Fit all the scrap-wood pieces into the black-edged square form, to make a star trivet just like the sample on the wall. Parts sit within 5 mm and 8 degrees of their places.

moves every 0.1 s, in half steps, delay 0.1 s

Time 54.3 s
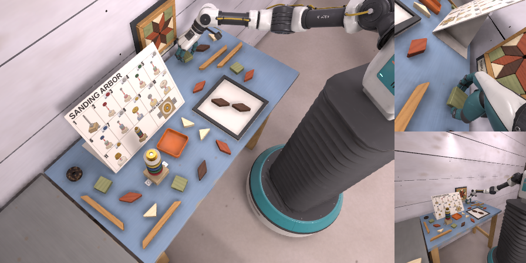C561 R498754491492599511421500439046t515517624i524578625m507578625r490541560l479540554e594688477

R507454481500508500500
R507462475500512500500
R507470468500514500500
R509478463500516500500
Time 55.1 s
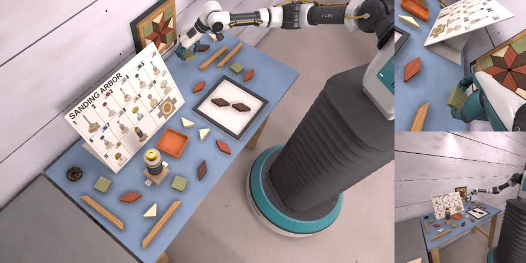C561 R501745481494599512411500455046t515517625i524578625m506578625r490541559l478541553e605692483

R516498457500522500500
R518498457500524500500
R521498455500526500500
R523496455500526500500
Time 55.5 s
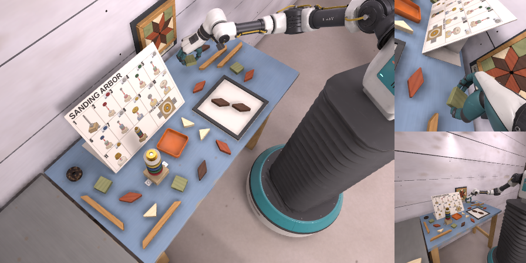C561 R503745473496599513405500469046t515517625i524578625m506578625r490541559l478541553e609697481

R527496453500528500500
R533496452500532500500
R538498450500536500500
R544498448500538500500
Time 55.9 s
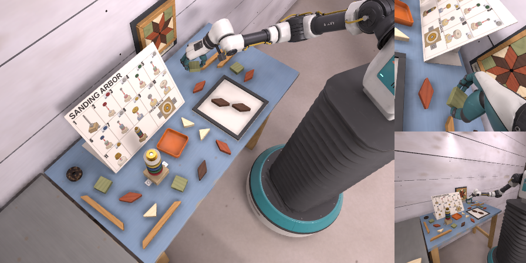C561 R509745463499599513401500490046t515517625i524578625m506578625r490541559l478541553e613704475

R549496449500540500500
R552496454502540499500
R558498458502540499500
R564498463500540500500
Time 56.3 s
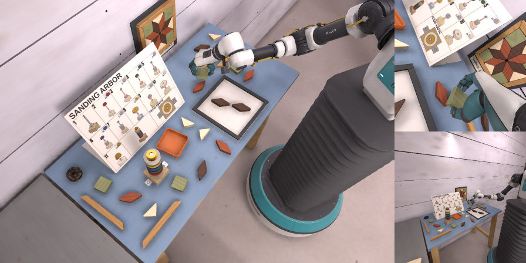C561 R519744454502599513402499518046t515517625i524578625m506578625r490541559l478541553e619713464

R565498466499540498500
R570500471501540497500
R572502475501538497500
R567508480501534497500
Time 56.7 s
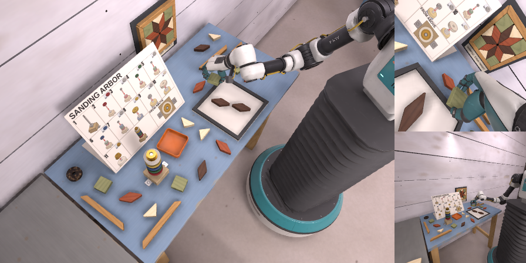C561 R532745448506599512410500544046t515517625i524578625m506578625r490541559l478541553e626720453

R558512483499528498500
R541518491499520498500
R525516494500512500500
R512512498502506499500
